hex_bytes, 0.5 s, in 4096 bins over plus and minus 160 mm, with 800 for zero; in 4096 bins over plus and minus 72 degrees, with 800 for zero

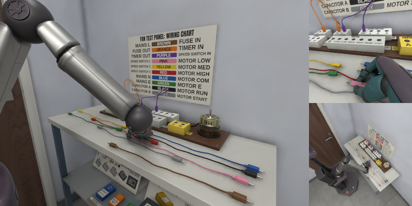R -97 287 585, -55 72 42, 61 0 79, 1, tips 15 35 124, 16 57 126, 7 44 72, -10 41 63, -21 39 57. Base. Camera 302, 0 25 97, 100 0 0

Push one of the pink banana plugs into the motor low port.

87D7F8716800800800FFC8008008008008008008018037C18028057C67FA80B7D1800800800
